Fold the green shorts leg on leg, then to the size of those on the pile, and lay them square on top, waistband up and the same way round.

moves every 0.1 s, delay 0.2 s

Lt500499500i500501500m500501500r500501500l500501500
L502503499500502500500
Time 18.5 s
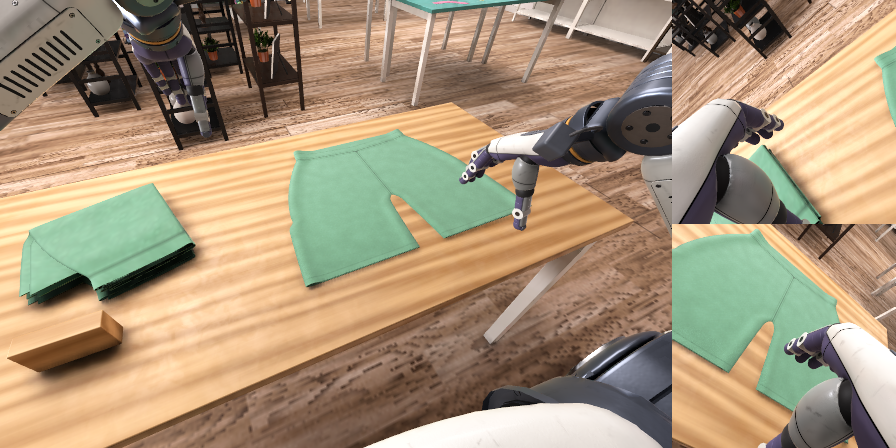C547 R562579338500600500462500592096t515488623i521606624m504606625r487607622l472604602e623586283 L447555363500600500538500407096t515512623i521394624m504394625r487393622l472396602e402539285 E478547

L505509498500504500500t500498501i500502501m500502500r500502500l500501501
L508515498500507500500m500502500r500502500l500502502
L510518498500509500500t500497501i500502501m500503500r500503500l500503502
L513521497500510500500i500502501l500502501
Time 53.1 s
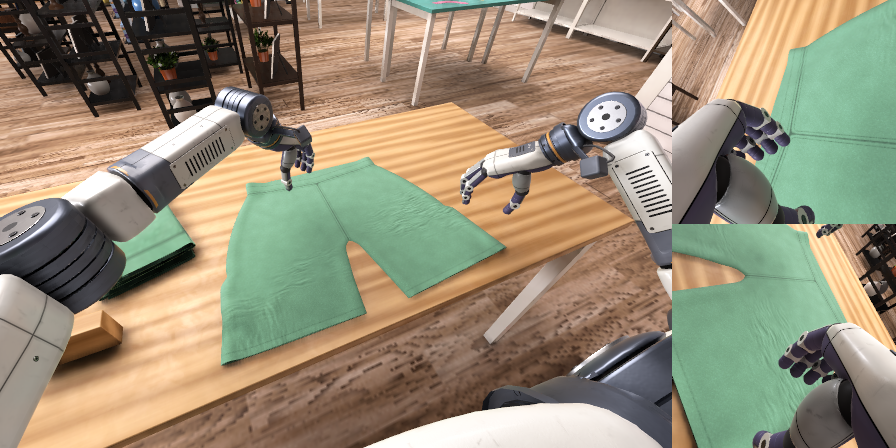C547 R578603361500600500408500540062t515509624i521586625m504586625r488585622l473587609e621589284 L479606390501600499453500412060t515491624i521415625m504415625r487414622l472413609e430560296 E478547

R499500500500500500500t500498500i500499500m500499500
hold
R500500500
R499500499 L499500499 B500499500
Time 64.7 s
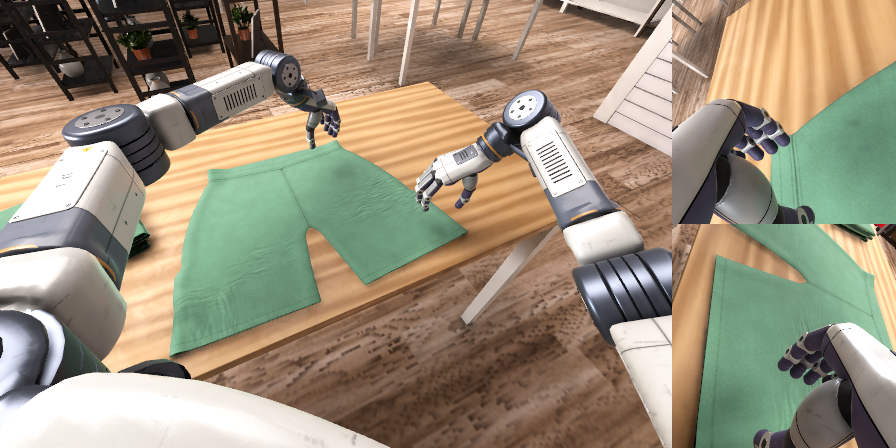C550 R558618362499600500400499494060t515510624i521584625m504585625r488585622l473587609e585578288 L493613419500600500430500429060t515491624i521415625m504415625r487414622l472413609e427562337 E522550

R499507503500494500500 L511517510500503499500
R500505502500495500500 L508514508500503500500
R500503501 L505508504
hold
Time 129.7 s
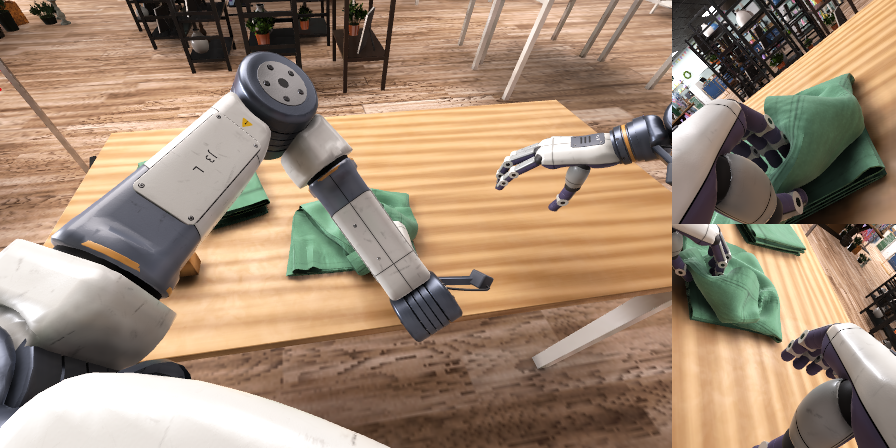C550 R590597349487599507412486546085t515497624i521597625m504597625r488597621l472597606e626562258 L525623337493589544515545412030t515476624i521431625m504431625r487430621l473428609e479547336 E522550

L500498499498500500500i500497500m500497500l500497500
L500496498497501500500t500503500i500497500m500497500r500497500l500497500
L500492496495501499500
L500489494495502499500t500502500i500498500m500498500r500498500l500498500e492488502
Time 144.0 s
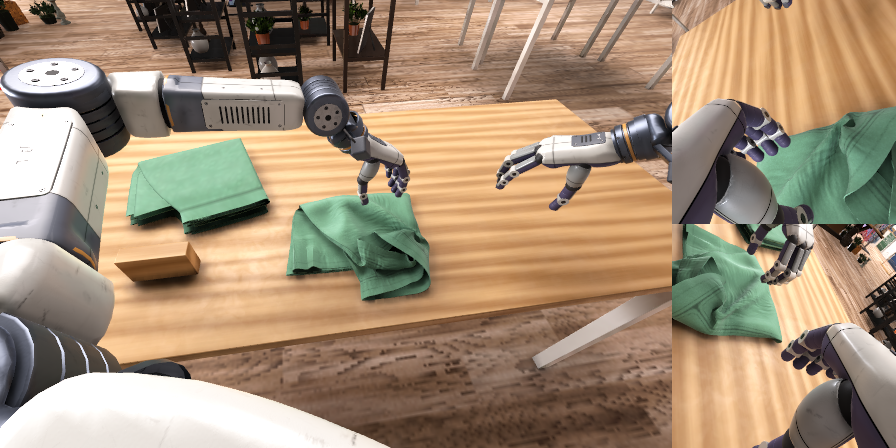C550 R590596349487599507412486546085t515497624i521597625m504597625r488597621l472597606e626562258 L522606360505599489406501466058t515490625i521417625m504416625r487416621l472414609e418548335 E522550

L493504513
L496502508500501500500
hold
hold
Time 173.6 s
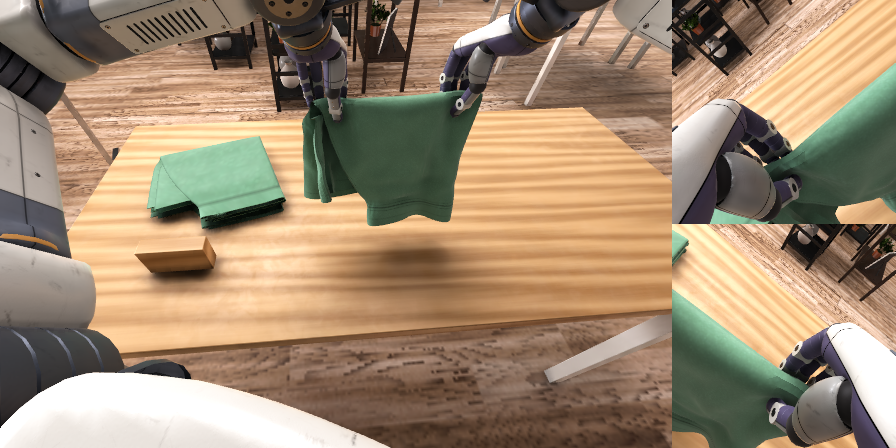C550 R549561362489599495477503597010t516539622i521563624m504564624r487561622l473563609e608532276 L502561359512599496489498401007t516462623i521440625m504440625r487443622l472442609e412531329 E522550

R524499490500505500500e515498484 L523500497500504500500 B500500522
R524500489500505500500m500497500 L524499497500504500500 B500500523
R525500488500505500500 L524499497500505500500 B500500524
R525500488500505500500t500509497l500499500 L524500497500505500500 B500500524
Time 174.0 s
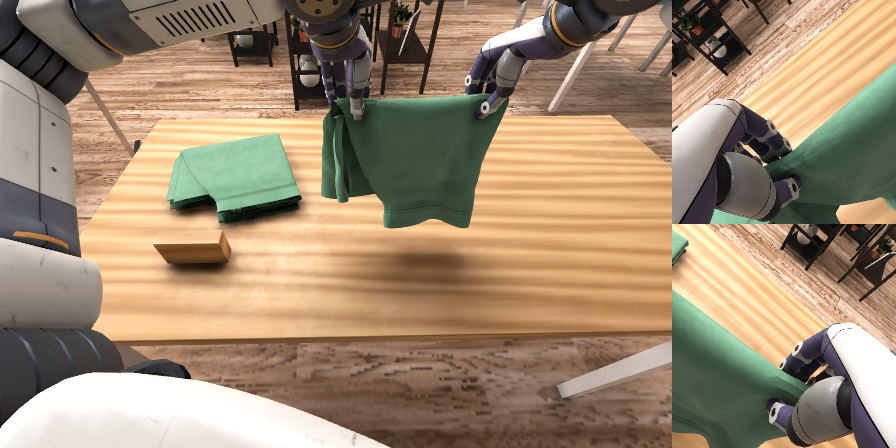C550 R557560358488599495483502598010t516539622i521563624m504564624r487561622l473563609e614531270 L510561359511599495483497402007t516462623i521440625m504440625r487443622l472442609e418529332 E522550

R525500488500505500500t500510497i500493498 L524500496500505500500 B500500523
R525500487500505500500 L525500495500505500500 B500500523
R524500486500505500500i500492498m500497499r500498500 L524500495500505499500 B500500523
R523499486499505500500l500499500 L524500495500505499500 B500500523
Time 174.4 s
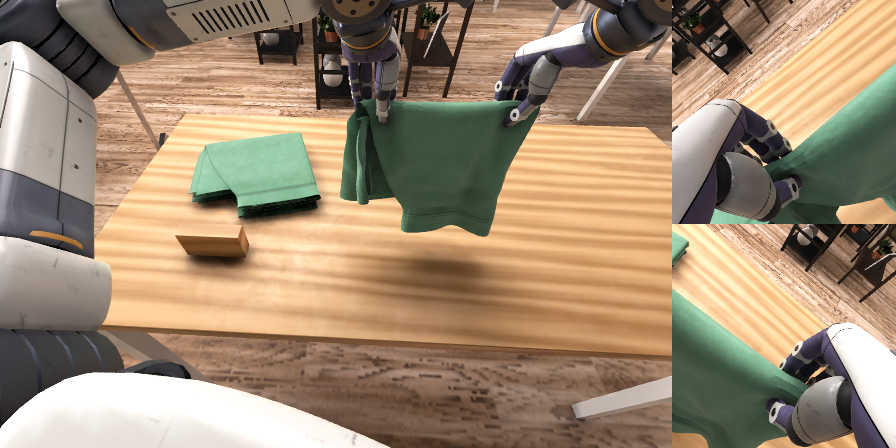C550 R567561353488599497490502599009t516539622i521563624m504563625r487561622l473562609e620532263 L520561357511599494476497403007t516462623i521440625m504440625r487443622l472442609e426528334 E522550

R522499486499505500500t500510496 L522500494500505500500 B500500523
R521499487500505500500t500511496i499492498r500498499e510498482 L521500494500505500500 B500500522
R520500487500505500500 L521500494500505500500 B500500520
R519499487500504500500m500496499 L520500494500504500500e516496501 B500500519
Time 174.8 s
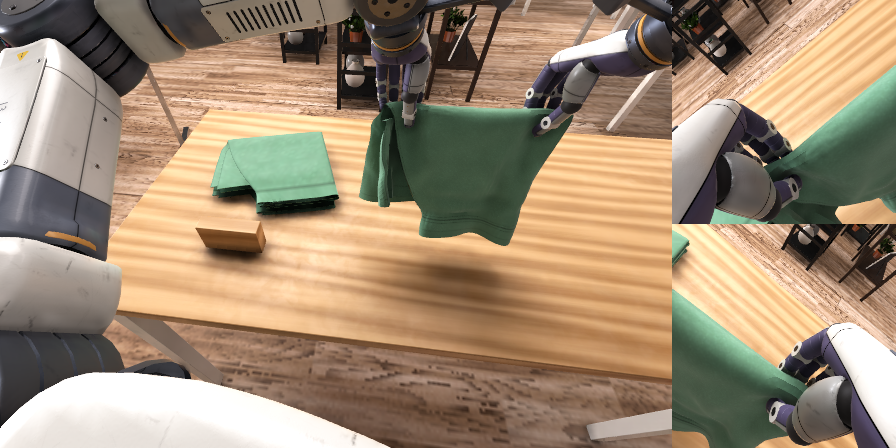C550 R576561348488599497497503600009t516539623i521562625m504563625r487560622l473561609e625533256 L530561355511599494469497405007t516462623i521440625m504440625r487443622l472442609e434528336 E522550

R517499488500504500500i500491498l500499500 L518500495500503500500 B500500517
R515499490500503500500 L515499495501503500500 B500500516
R513500491500503500500r501498500 L513500496501503500500 B500500514
R511500492t500512496i499491497m500496499l500499500 L511500496500503500500 B500500512
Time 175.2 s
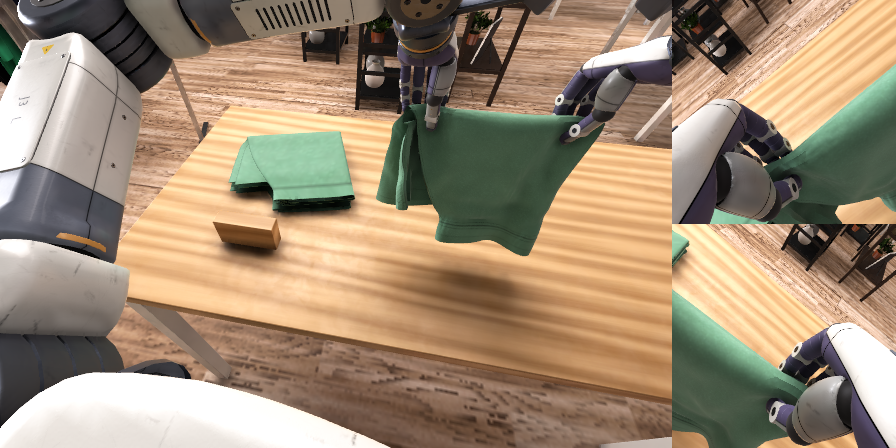C550 R584561343487599498503502600009t516539623i521562625m504562625r487560622l473561609e629533249 L538561353511599493464497407007t516462623i521440625m504440625r487443622l472442609e441526337 E522550

R509500493500502500500 L510500496 B500500510
R508500494500502500500r500498499 L508500497500502500500 B500500508
R506500495t501513495r500498499 L505500498 B500500505
R503499497 L503500499 B500500503
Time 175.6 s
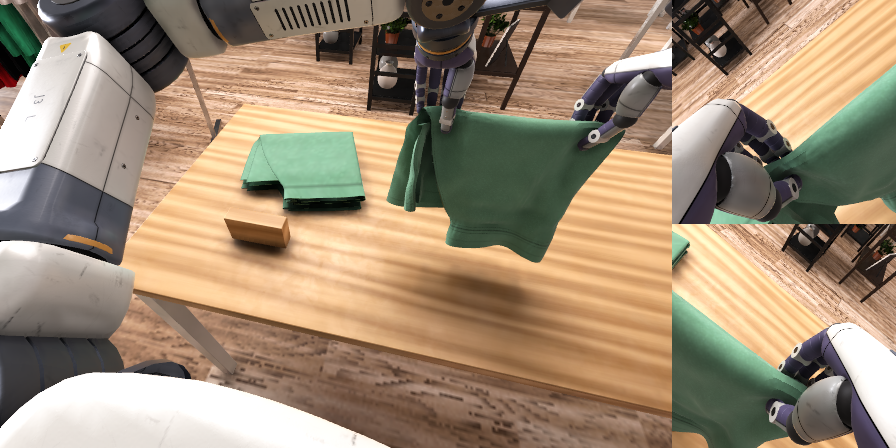C550 R588561340487599498506502600008t516538623i521562625m504562625r488559622l473559609e631534245 L543561351510599493460497408007t516462623i521440625m504440625r487443622l472442609e445526337 E522550

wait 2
R500500500 L500500500
hold
B499506500
B497518501
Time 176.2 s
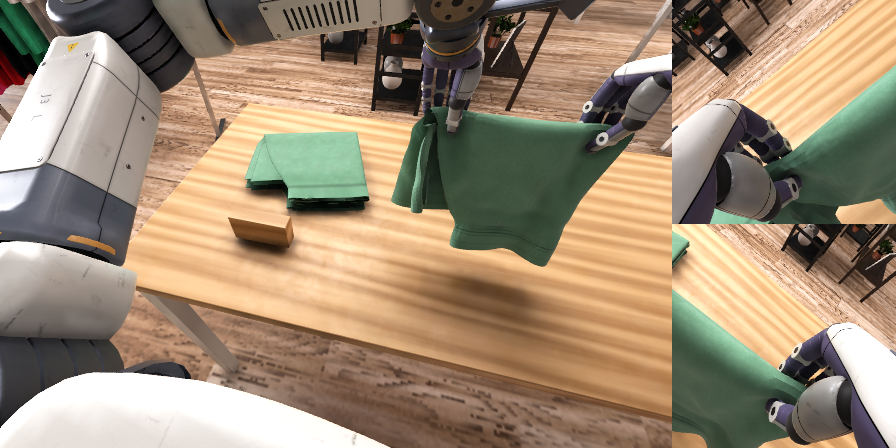C550 R590561338487599499507502600008t517538623i521562625m504562625r488559622l473559609e632534243 L545561351510599493459498409007t516462623i521440625m504440625r487443622l472442609e447526337 E522550

B495532501
B494544502
B493553502
B491560502
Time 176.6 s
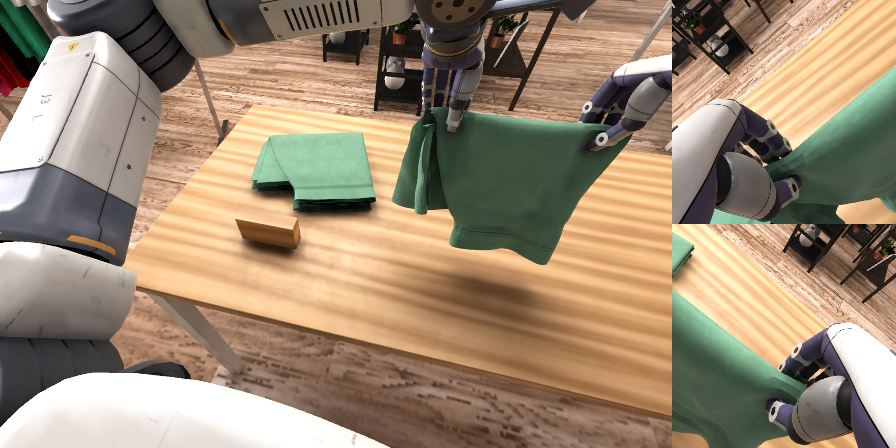C550 R590561339487599499507502600008t517538623i521562625m504562625r488559622l473559609e630534244 L544561351510599493459498409007t516462623i521440625m504440625r487443622l472442609e445526338 E522550

B491561502
B492559502
B493554502
B494546501
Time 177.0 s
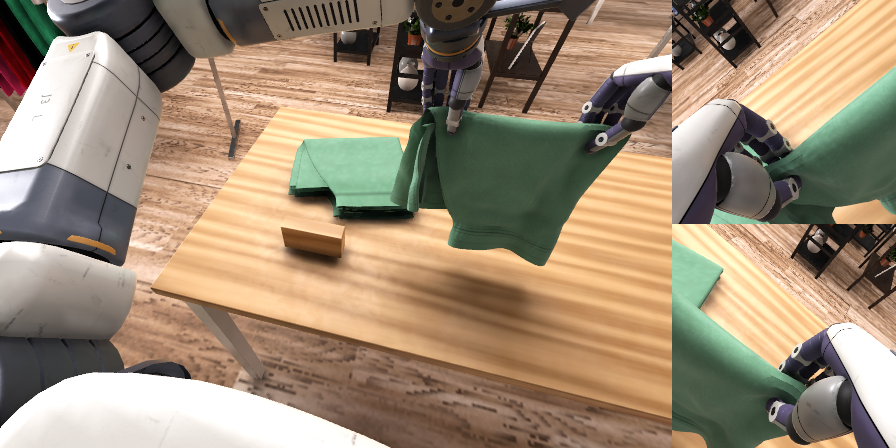C550 R590561339487599499507502600008t517538623i521562625m504562625r488559622l473559609e632534244 L545561351510599493459498409007t516462623i521440625m504440625r487443622l472442609e447526337 E522550

B495536501
B497523501
hold
B500500510
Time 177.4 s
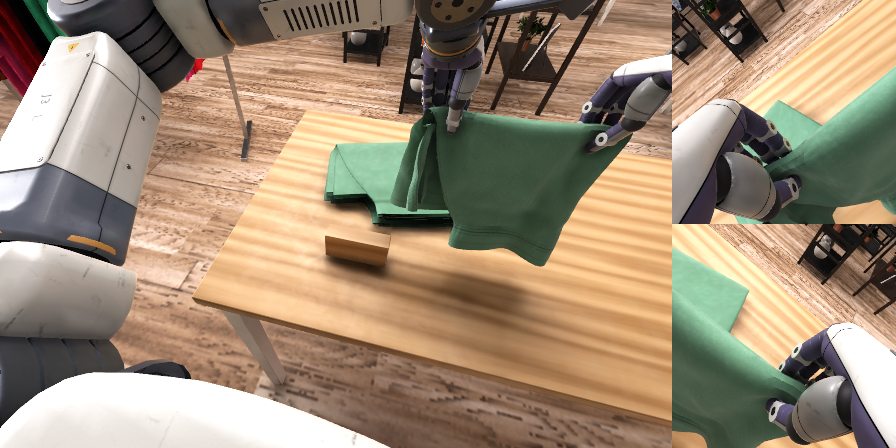C550 R590561338488599498507502600008t517538623i521562625m504562625r488559622l473559609e632534243 L545561350511599493459498409007t516462623i521440625m504440625r487443622l472442609e448526337 E522550

B500498526
B500500543
Rr500498500 B500501556
B500501563
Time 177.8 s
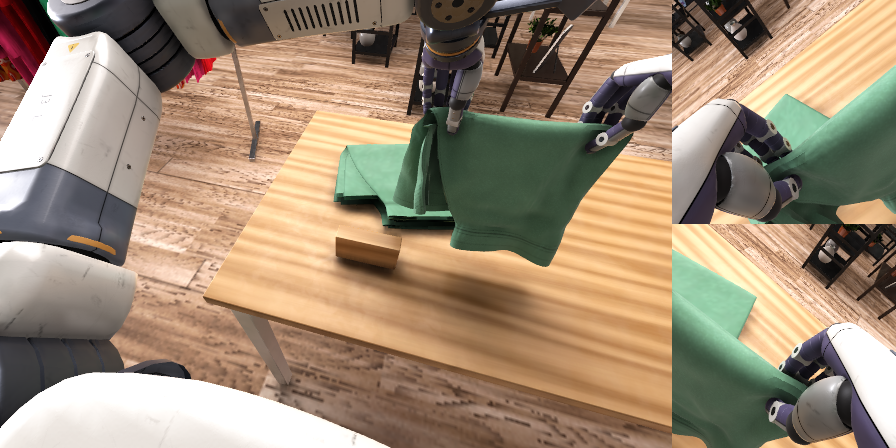C550 R590561339487599499507502600008t517538623i521562625m504562625r488559622l473559609e630534247 L544561351510599493459498409007t516462623i521440625m504440625r487443622l472442609e443526337 E522550

B500501563
B500500556
B500500543
B500500527
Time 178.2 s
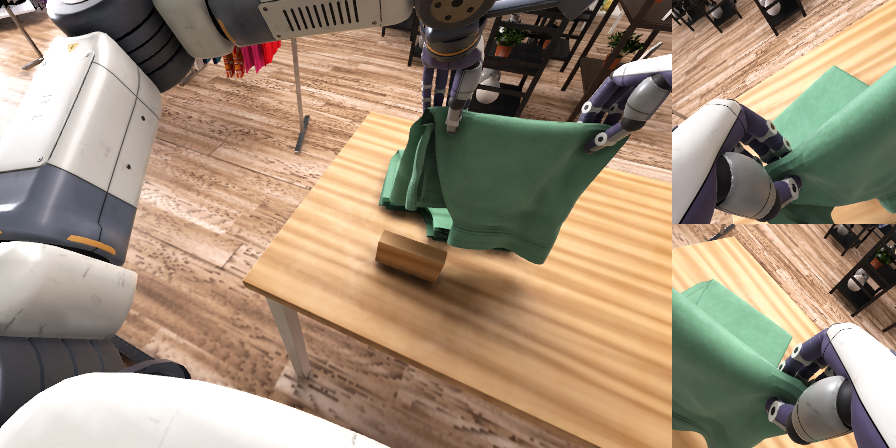C550 R590561338487599498507503600008t517538623i521562625m504562625r487558622l473559609e632534243 L545561351511599493459498409007t516462623i521440625m504440625r487443622l472442609e447526337 E522550

B500500510
hold
hold
hold
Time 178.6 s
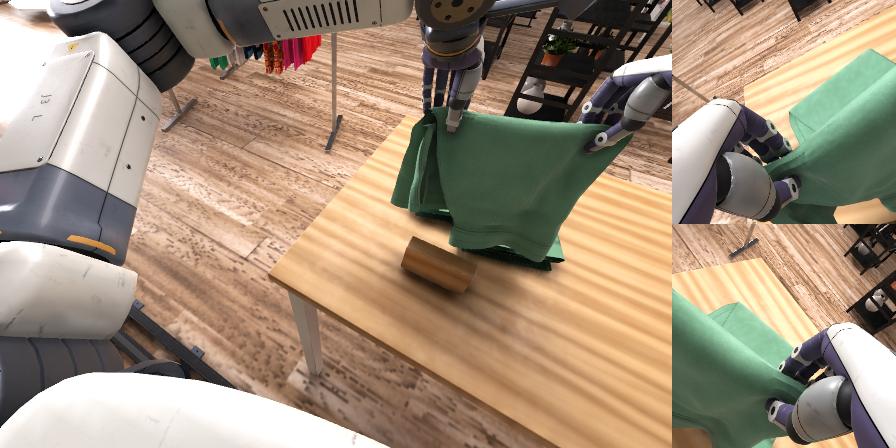C550 R590561338487599498507503600008t517538623i521562625m504562625r487558622l473559609e632534243 L545561350511599493459498409007t515462623i521440625m504440625r487443622l472442609e447526337 E522550

hold
hold
hold
hold
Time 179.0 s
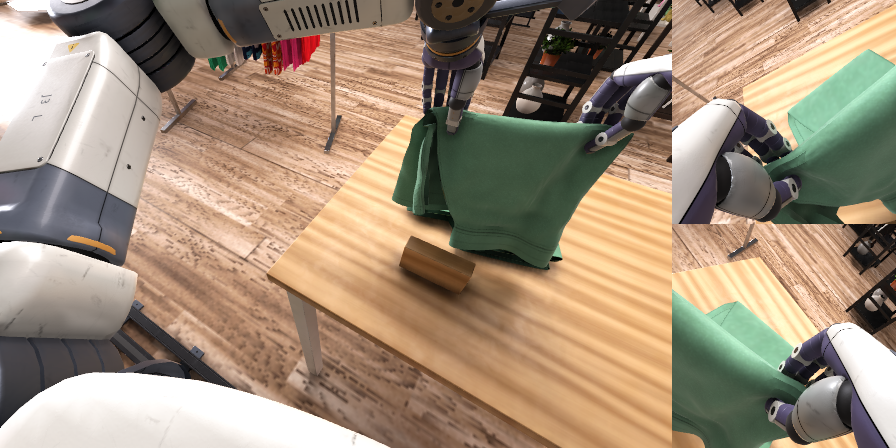C550 R590561339487599499507502600008t517538623i521562625m504562625r487558622l473559609e632534244 L545561351510599493459498409007t515462623i521440625m504440625r487443622l472442609e447526337 E522550

hold
E495500
E474500
E443500
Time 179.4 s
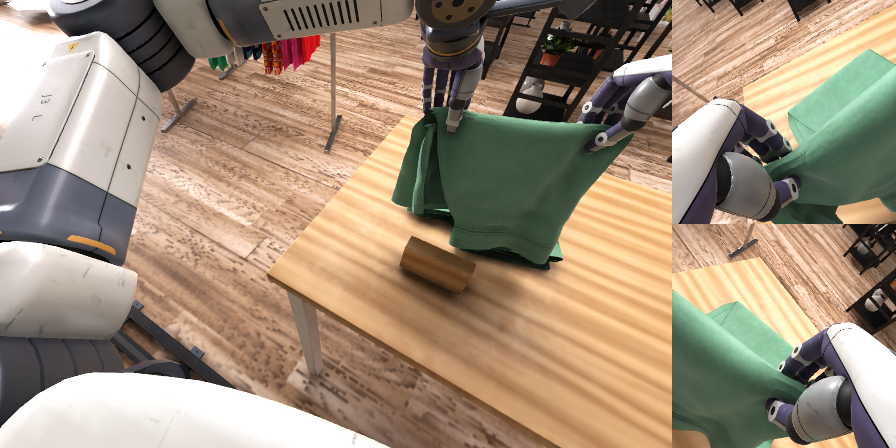C550 R590561339487599499507502600008t517538623i521562625m504562625r487558622l473559609e632534244 L545561351510599493459498409007t515462623i521440625m504440625r487443622l472442609e447526337 E522550

E417500
E409500
E424500
hold
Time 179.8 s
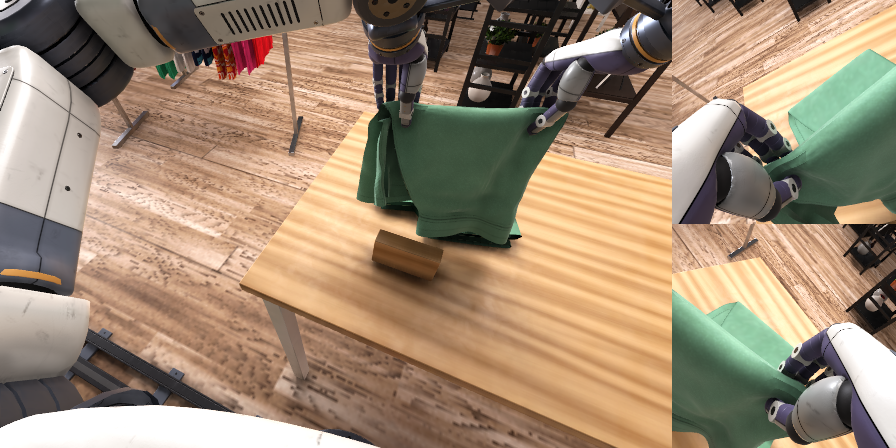C550 R561561357488599496483502599008t517538623i521562625m504562625r487558622l473559609e625534275 L515561358512599495482498402007t515462623i521440625m504440625r487443622l472442609e423526321 E508550

hold
hold
hold
hold
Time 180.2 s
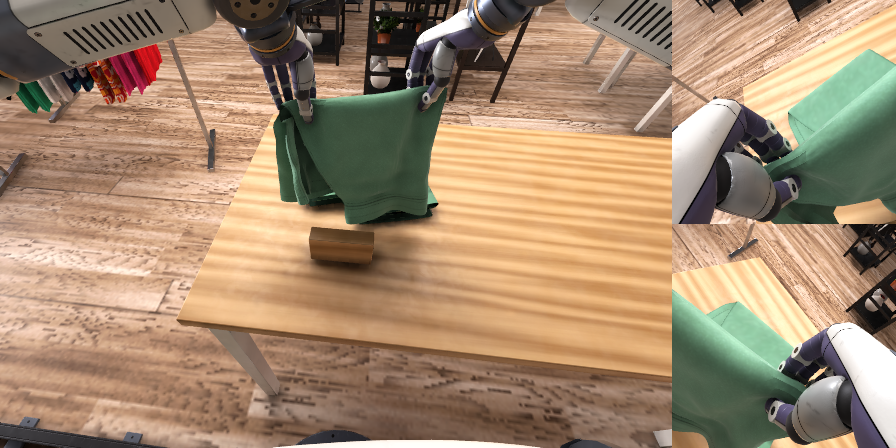C550 R534561367489599493463502593008t517538623i521562625m504562625r487558622l473559609e613534299 L488561358512599498503498400007t515462623i521440625m504440625r487443622l472442609e406526304 E496550

hold
hold
hold
hold
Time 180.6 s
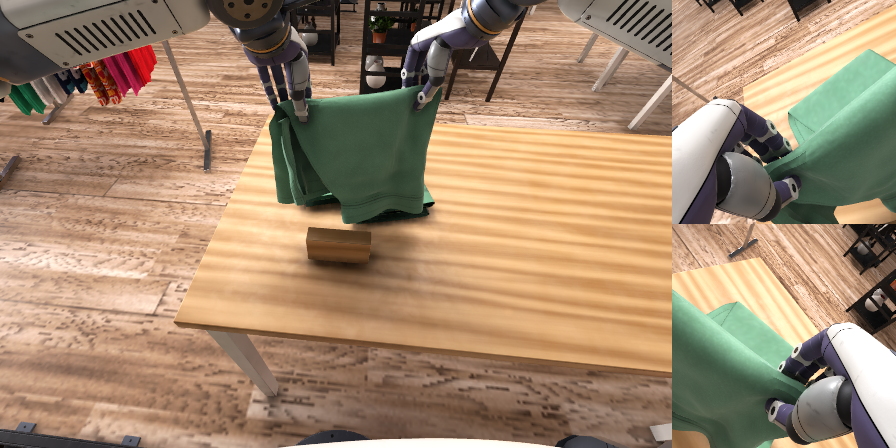C550 R533561367489599493463502593008t517538623i521562625m504562625r487558622l473559609e613534300 L487561358512599498503498400007t515462623i521440625m504440625r487443622l472442609e405526303 E496550

hold
hold
hold
hold
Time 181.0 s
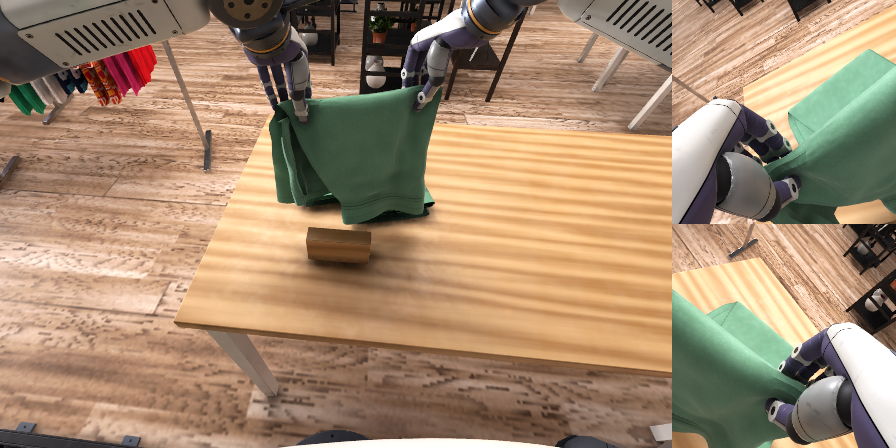C550 R533561367489599493463502593008t517538623i521562625m504562625r487558622l473559609e613534300 L487561358512599498503498400007t515462623i521440625m504440625r487443622l472442609e405526303 E496550

hold
hold
hold
hold
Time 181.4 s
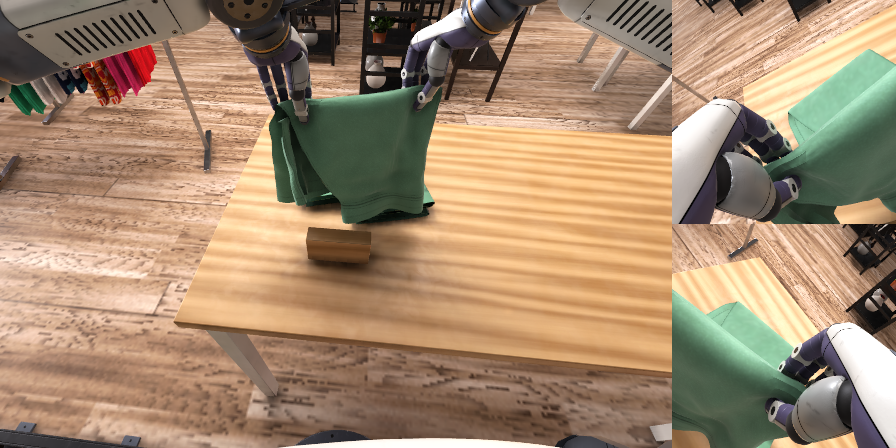C550 R533561367489599493463502593008t517538623i521562625m504562625r487558622l473559609e613534300 L487561358512599498503498400007t515462623i521440625m504440625r487443622l472442609e405526303 E496550

hold
hold
hold
R503500501 L503500501
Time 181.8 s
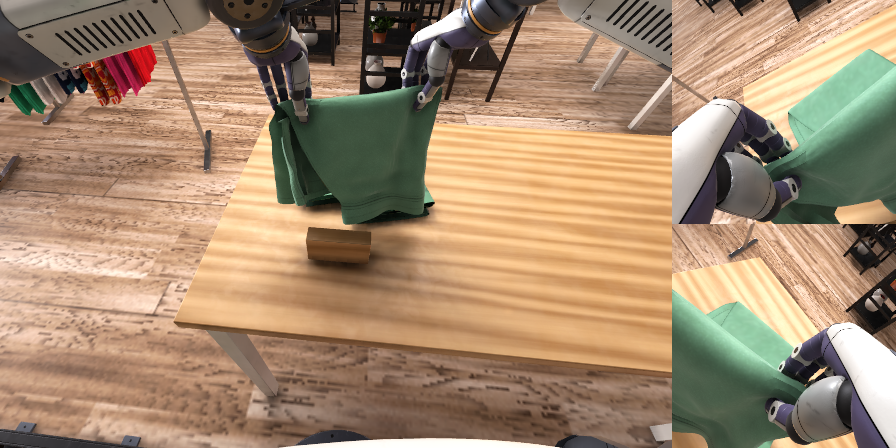C550 R533561367489599493463502593008t517538623i521562625m504562625r487558622l473559609e613534300 L487561358512599498503498400007t515462623i521440625m504440625r487443622l472442609e405526303 E496550

R506500503 L506500503
R509500505 L508500505
R510500506 L509500506
R510501506 L510501506
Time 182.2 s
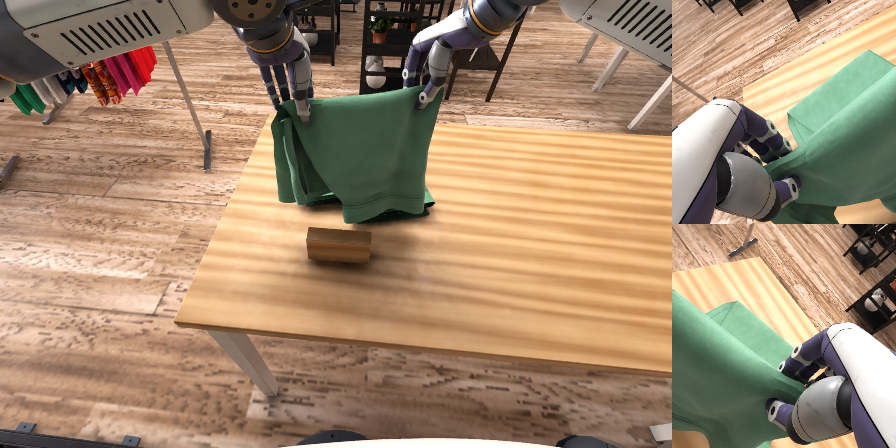C550 R534561368489599493463502593008t517538623i521562625m504562625r487558622l473559609e613535300 L489561359512599498503498400007t515462623i521440625m504440625r487443622l472442609e407526304 E496550

R510501506 L510502506
R511502507 L510502506
R511502507 L510502507
R511503508 L510503507
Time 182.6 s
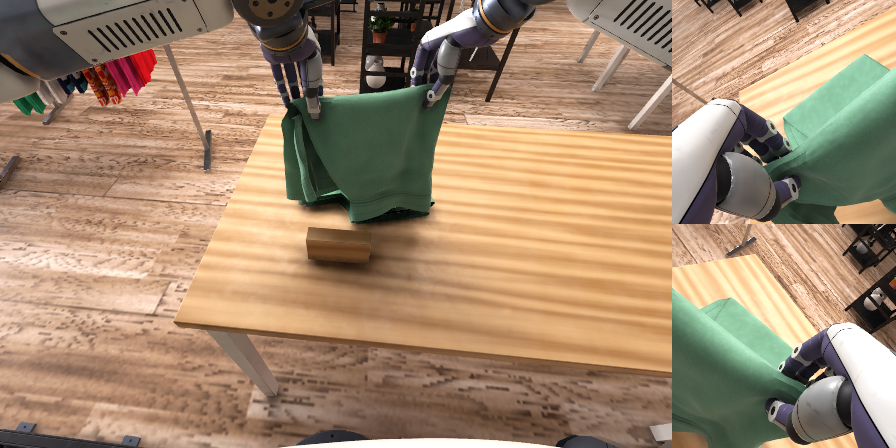C550 R538561370489599493463502593008t517538623i521562625m504562625r487558622l473559609e614536299 L492561361512599498503497400007t515462623i521440625m504440625r487443622l472442609e410526306 E496550

R510504508500501500500 L510504507
R509505507 L509505507500501500500
R508505507 L508506507
R507505508 L506506507
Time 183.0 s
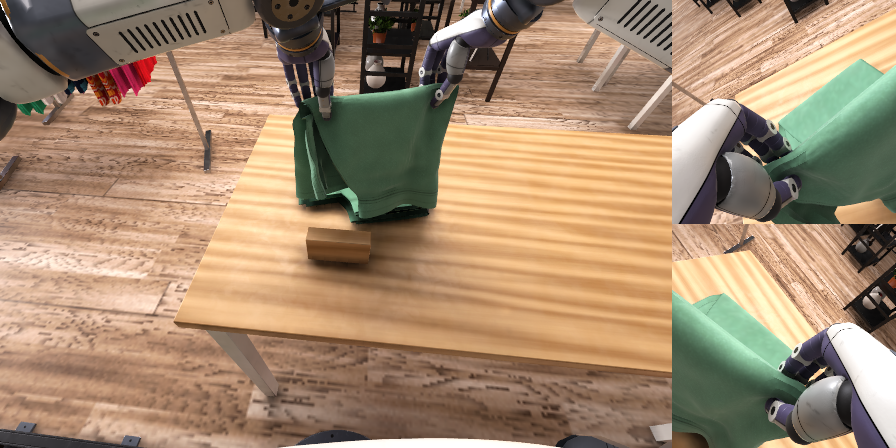C550 R543563374489599493463502593008t517538623i521562625m504562625r487558622l473559609e615537298 L497563364512599498503497400007t515462623i521440625m504440625r487443622l472442609e416527308 E496550

R505506508500500499500 L505506507
R503508507 L502507507
R502509506 L501508506
R500510505 L500510506
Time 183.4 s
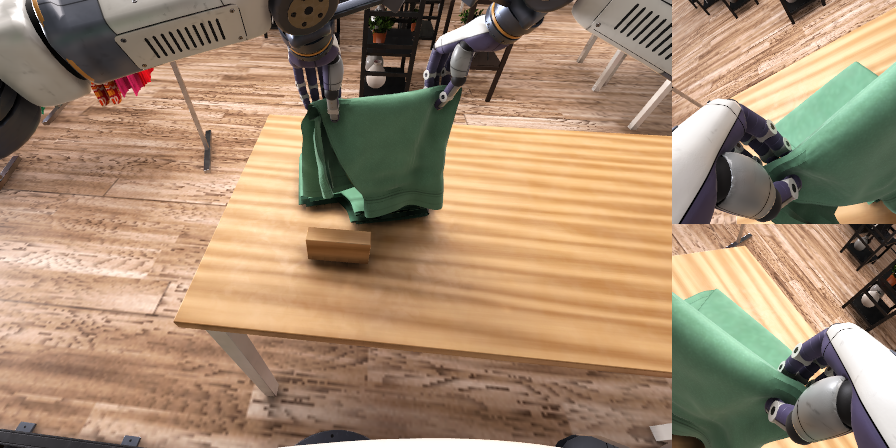C550 R545565376489599493463503593008t517538623i521562625m504562625r487558622l473559609e615538299 L500565367512599498502497400007t515462623i521440625m504440625r487443622l472442609e418529309 E496550

R500512504 L499512505
R499514505 L498514504e499504501
R499515505499500500500 L498515504499500500500
R498514505 L498514506
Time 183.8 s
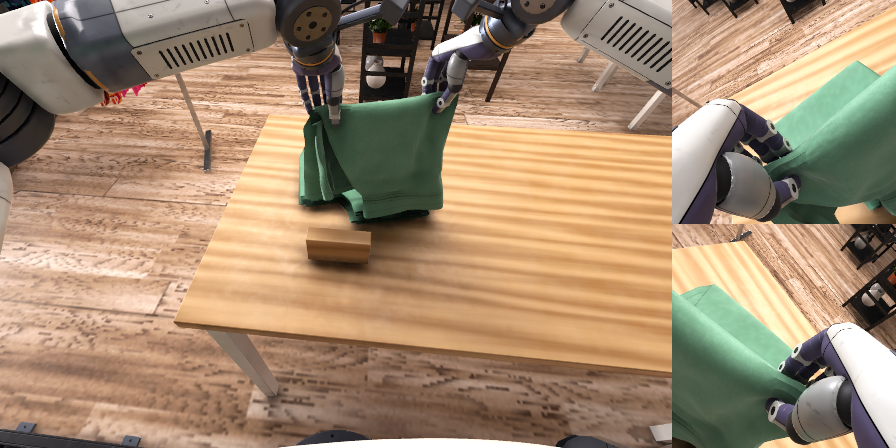C550 R546570379490599493463503593008t517538623i521562625m504562625r487558622l473559609e614540300 L500570370512599498502497400007t515462623i521440625m504440625r487443622l472442609e419531310 E496550

R498512506 L498512507
R498510508 L498510507
R499509509499500499500 L498509508499500500500
R499509510e493499506 L497509510
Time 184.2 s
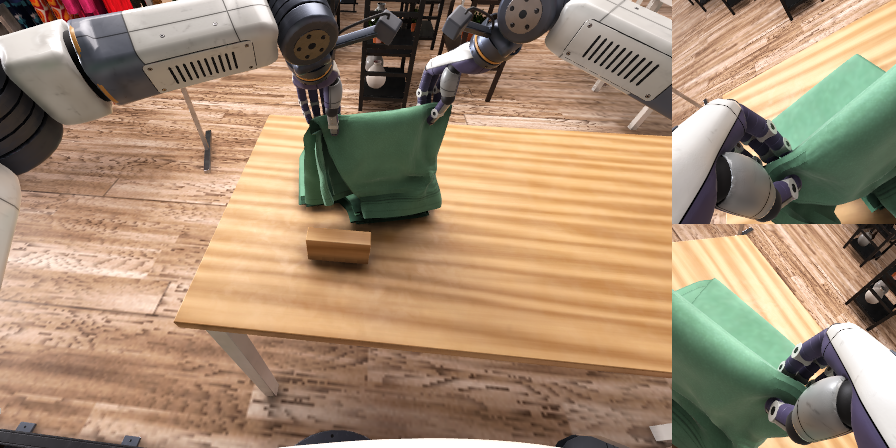C550 R545576381490599492463504593008t517538623i521562625m504562625r487558622l473559609e613543302 L499576372512599497502496400007t515462623i521440625m504440625r487443622l472442609e419534311 E496550

R498508511 L497508511499500500500
R498506511499500500500 L497507511499500500500
R498506511 L497506511
R498505510 L497505510499500500500
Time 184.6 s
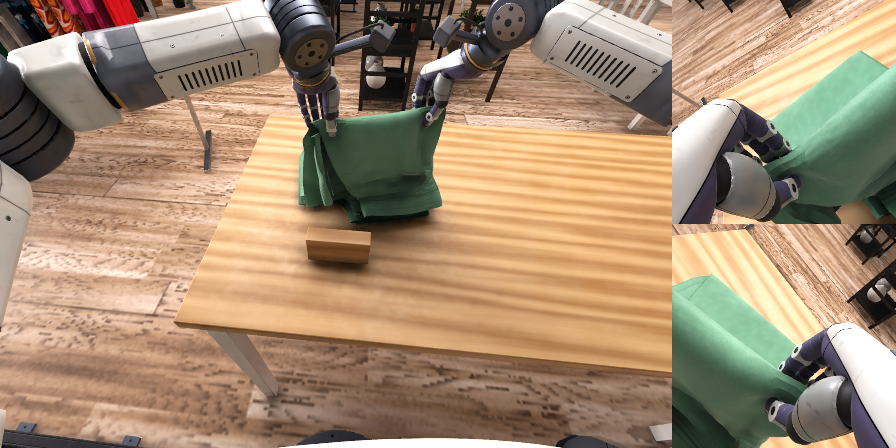C550 R544580385491599491463505593008t517539623i521562625m504562625r487558622l473559609e609543304 L498580376512599495502495400007t515462623i521440625m504440625r487443622l472442609e420537312 E496550

R498504510 L497504510
R498503509499501499500 L498503508
R499503507 L499503507
R500502504 L499502504
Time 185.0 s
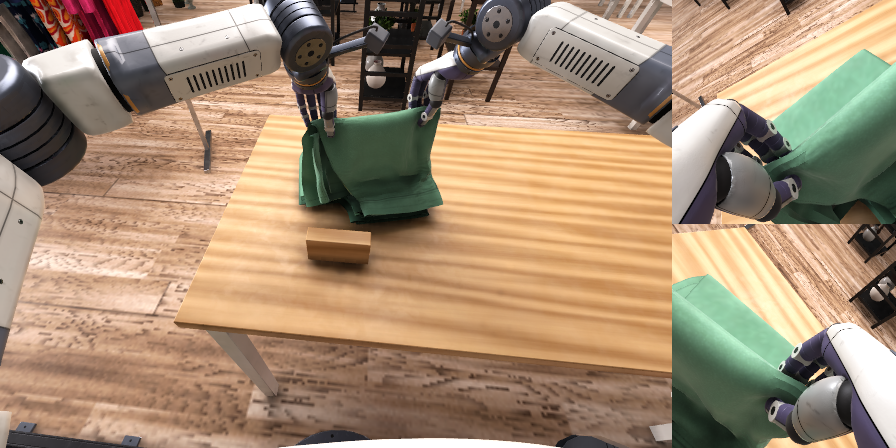C550 R543582390491599490463506593008t517539623i521562625m504562625r487558622l473559609e606544307 L497582380512599494502494400007t515462623i521440625m504440625r487443622l472442609e422539313 E496550

L499500502
hold
hold
hold
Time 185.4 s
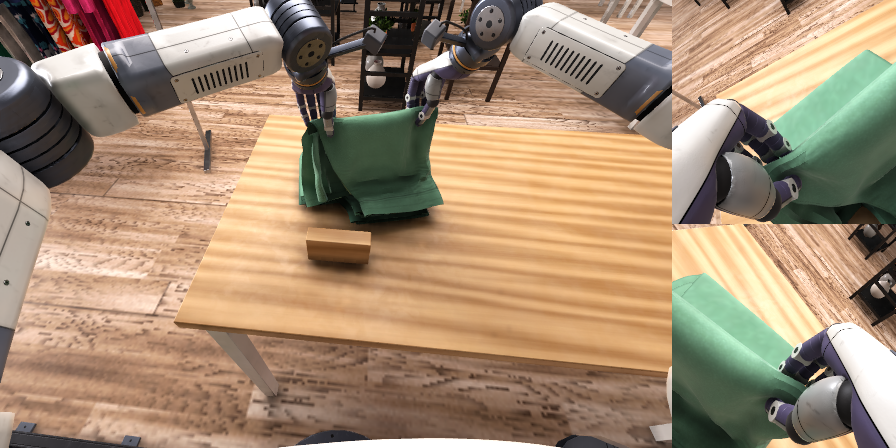C550 R543583391491599489464507593008t517539623i521562625m504562625r487558622l473559609e605544308 L497583382512599494502494400007t515462623i521440625m504440625r487443622l472442609e422539313 E496550

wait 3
R499502503 L499502503499499500500
R498505506 L497505506
R497507509 L496508508
R497508509 L496509509
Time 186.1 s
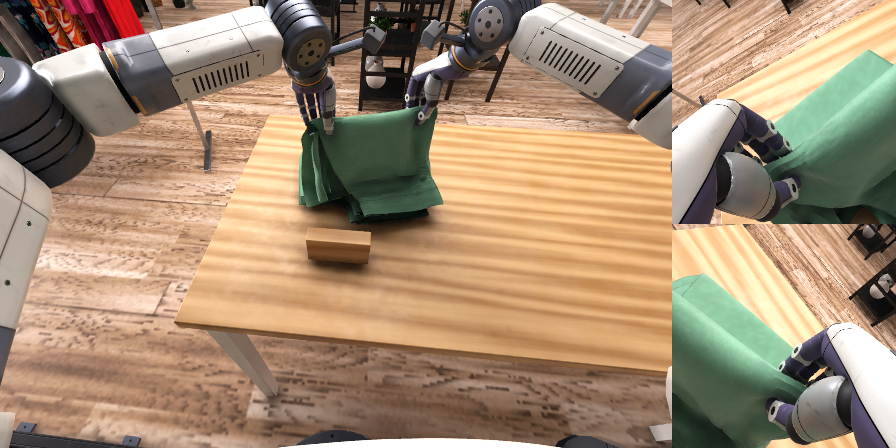C550 R543583392491599489464507593008t517539623i521562625m504562625r487558622l473559609e605544308 L497583383513599493502493400007t515462623i521440625m504440625r487443622l472442609e422539313 E496550

R496509510499500500500 L496509509
R496510510 L495510510
R496510511 L496510511499500500500
R497511511 L496511511
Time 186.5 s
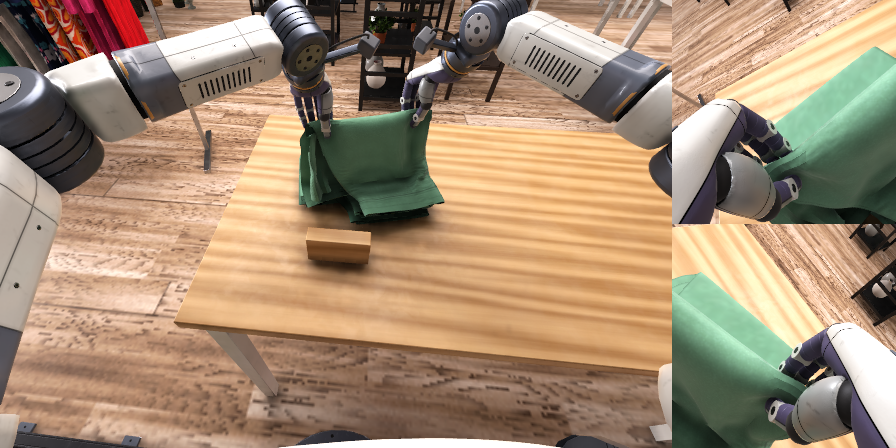C550 R541587396491599488464508593008t517539623i521562625m504562625r487558622l473559609e601546311 L495586386513599493502493400007t515462623i521440625m504440625r487443622l472442609e423541314 E496550

R497512511 L496512511
R497512511 L496513511e506503502
R497512511e488503506 L496513511e505505502
R497513511 L496512511e506505502
